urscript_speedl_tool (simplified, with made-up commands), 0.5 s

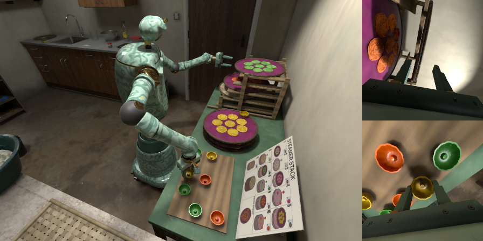R 10 777 536, -3 100 3, -80 0 -60, 47. L 381 510 1385, 87 0 -49, -1 -100 -1, 51. Base. Camera 837, -2 62 78, 100 4 0

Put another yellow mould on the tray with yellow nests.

right: speedl(in_tool([-0.055, -0.031, -0.162, 0.02, 0.00, -0.02]), a=5)
right: rq_move(167)
left: speedl(in_tool([0.000, 0.000, 0.000, 0.00, 0.00, 0.00]), a=5)
left: rq_move(138)
set_base([0.000, 0.000, 0.000])
